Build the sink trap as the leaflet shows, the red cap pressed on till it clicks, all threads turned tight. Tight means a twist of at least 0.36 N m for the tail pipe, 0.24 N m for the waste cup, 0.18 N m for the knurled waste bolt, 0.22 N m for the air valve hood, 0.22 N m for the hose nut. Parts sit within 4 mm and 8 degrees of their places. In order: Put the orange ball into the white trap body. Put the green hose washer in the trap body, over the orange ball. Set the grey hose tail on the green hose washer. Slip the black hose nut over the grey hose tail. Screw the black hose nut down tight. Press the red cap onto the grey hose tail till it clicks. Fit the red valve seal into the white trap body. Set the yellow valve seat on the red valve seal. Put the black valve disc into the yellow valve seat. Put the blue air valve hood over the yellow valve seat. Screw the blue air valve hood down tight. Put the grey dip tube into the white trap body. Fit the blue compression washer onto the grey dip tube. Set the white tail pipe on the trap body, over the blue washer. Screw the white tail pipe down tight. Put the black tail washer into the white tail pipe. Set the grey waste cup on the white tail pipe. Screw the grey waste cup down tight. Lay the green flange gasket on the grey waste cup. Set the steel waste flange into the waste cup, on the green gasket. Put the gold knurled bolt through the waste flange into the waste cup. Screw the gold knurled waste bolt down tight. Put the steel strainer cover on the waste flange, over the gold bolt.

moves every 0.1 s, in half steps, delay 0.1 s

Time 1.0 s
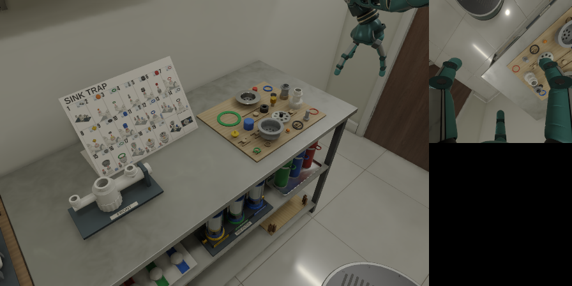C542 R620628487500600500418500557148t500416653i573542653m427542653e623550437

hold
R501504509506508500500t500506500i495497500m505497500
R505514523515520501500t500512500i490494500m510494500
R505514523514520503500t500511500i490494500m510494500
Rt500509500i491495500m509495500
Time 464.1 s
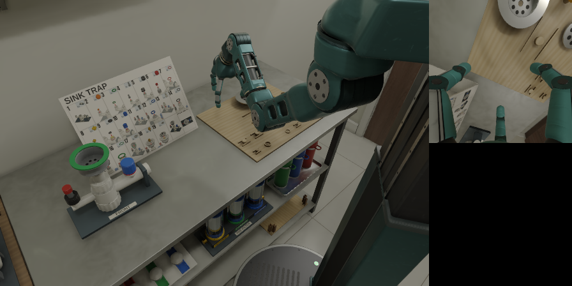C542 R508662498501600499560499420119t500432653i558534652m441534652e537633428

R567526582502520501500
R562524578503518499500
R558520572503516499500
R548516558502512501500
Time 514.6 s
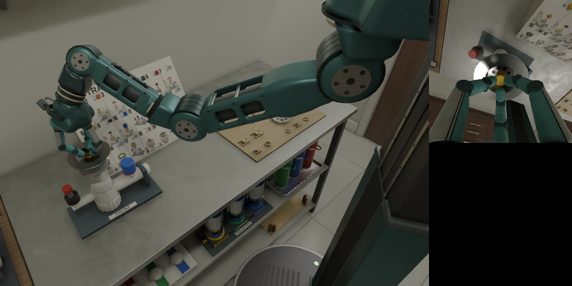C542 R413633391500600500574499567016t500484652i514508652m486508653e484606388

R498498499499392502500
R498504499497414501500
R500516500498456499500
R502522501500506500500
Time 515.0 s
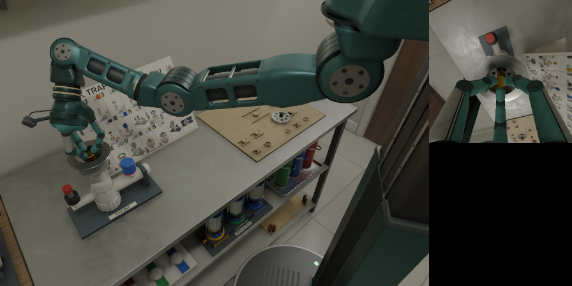C542 R412633391500600500514500599016t500484652i514508652m486508653e478590392

R499516502502554501500
R500512500500586500500
R500512500500604500500i501500501
R500512500499616497500
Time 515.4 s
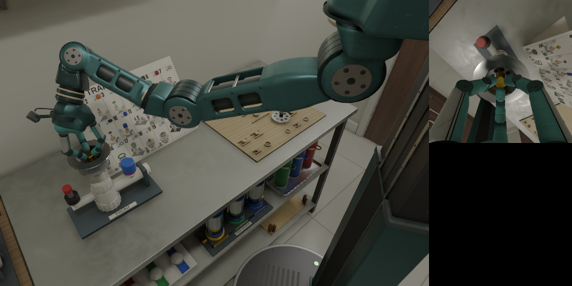C542 R412635391500600500553500585016t500483653i514508652m486508652e481598391

R501512498498622499500
R501510498500618500500
R499500497500578500500
R498490499500528500500m499501501
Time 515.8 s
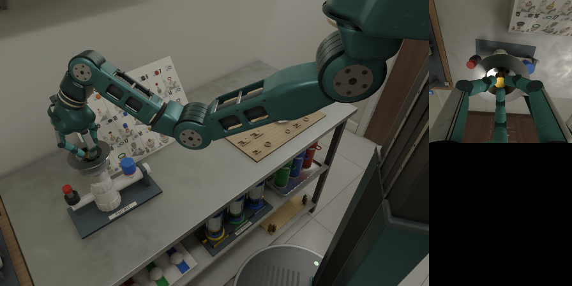C542 R412635391500600500598500519016t500483653i514508652m486508652e485610385

R500488500502464501500
R502492501502412501500
R501496503499386502500
R499498502497382501500
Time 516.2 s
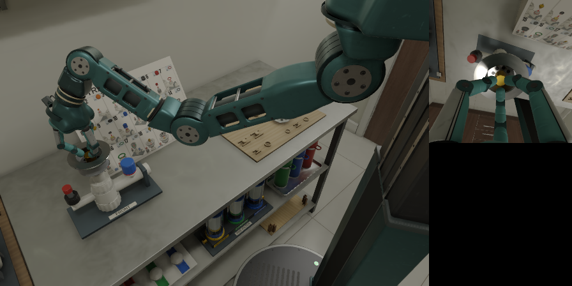C542 R413633391501600501585499553017t500484653i515508653m486508653e484608386

R497500501498386499500
R496500499500392500500
R499506497499422502500
R501518498497464501500
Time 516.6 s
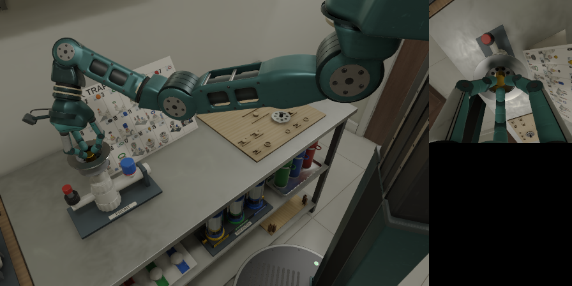C542 R412633391500600501520499598017t500484653i515508653m486508653e478593392

R501522503500516500500
R499512502500562500500
R499512502501592498500
R500512500501610498500
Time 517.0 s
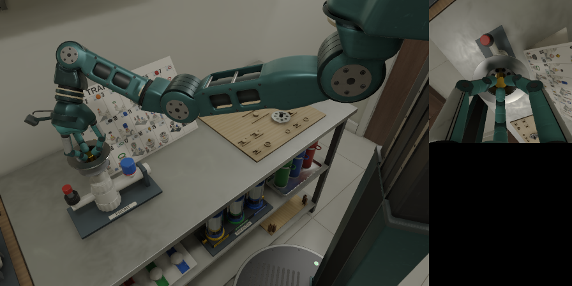C542 R412635391500600500539500592017t500483653i515508653m486508652e479595392

R500512500500618500500
R501512498500622500500i499500500
R500510500500612500500
R500510500499568502500m499500500
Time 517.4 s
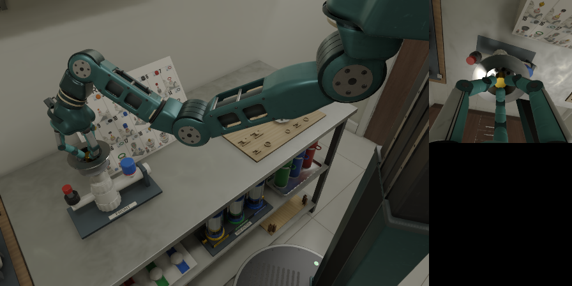C542 R412635391501600500595499532017t500483653i515509653m486508652e485608386

R499510497499526502500
Ri499499499
R500510500
R500506500
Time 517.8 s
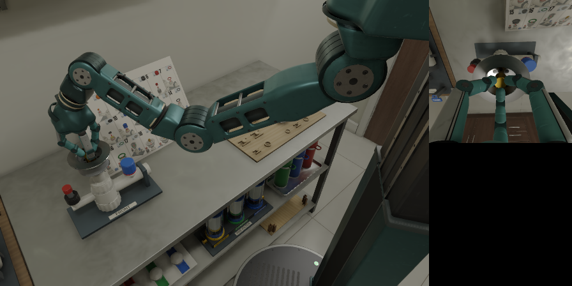C542 R412635391500600500599500513017t500483653i515509652m486508652e486611384

R501496498501502498500
R500486500501492498500m500500501
R500488500500448500500
R499494502500406500500
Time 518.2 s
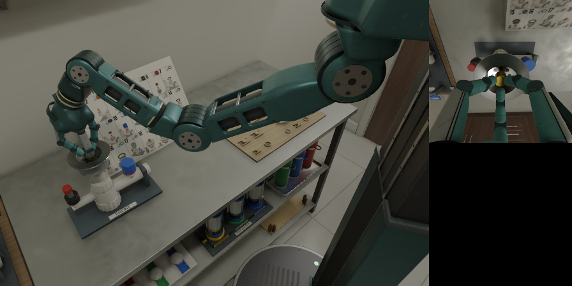C542 R412633391501600500598499520017t500483653i514508652m485508653e485610384

R499498502500384500500i500500501
R499498502500382500500
R498498499497384501500
R498500499497394501500
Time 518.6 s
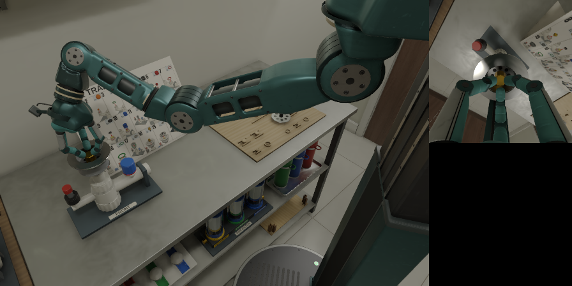C542 R412633391501600501552498586017t500484653i514508653m486508653e481601390

R500510500497432501500
R500522500500478500500
R500520500500532500500
R500512500500576500500
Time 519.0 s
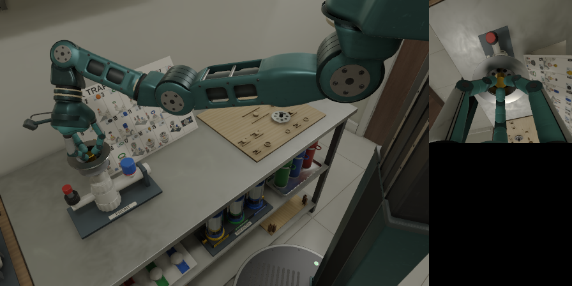C542 R412635391500600501516499599016t500484653i514508652m485508653e477589392

R500512500501602498500m501500499
R500512500501614498500i501501500
R501512498500620500500
R501512498500622500500
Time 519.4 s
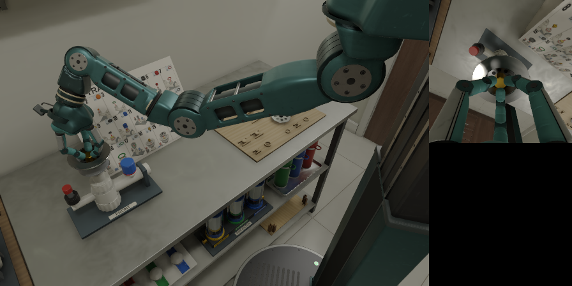C542 R412635391501600501578499562016t500483652i514508652m485508652e483604389

R501504498500598500500
R501492498500552500500m500500501
R500486500500490500500
R500488500499430502500
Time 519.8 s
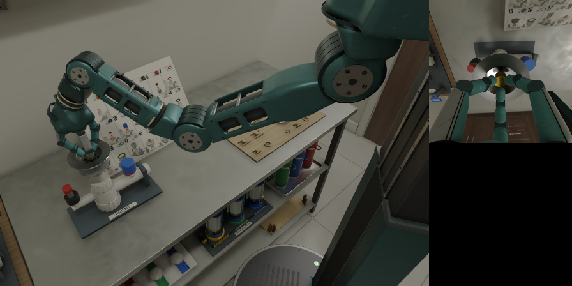C542 R412634391501600500599499514017t500483653i515509652m486508652e485610384

R501496503499394502500
R499498502500382500500
R497500501500382500500i499500500
R496500499497386501500
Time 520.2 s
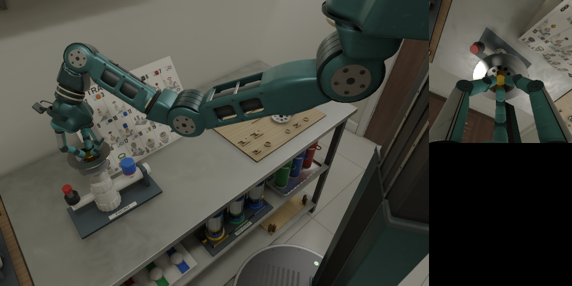C542 R413633391501600501562498578017t500484652i515509652m485508653e482603389

R498504499497406501500
R500514500500450500500
R502522501500500500500
R500514500500552500500
